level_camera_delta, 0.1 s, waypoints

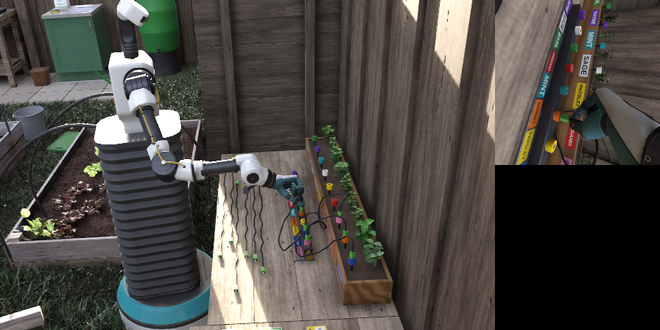R 140 979 1538, 62 65 -44, 58 0 82, 0, tips 16 40 124, 18 55 126, 6 45 62, -10 42 56, -22 42 51. Base. Camera 1066, -3 47 88, 100 6 0

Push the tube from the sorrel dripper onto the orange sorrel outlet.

R500500500500500500501t501520492i502478490m500500500r500500500l500500500 B500500500
